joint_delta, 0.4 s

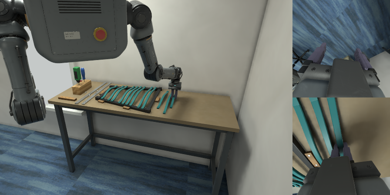R joints 13 18 51 59 -3 -81 -12, 342 -654 27, 0 0 -100, -63 -78 0, 16. L joints -29 -5 9 128 4 -99 -14, 259 294 133, 0 0 -100, 0 -100 0, 94. Torso joints 584. Base. Camera -797 54 641, 84 -34 -42, -38 -93 0

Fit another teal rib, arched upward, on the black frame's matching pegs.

R491485503583499435502484 B500500500
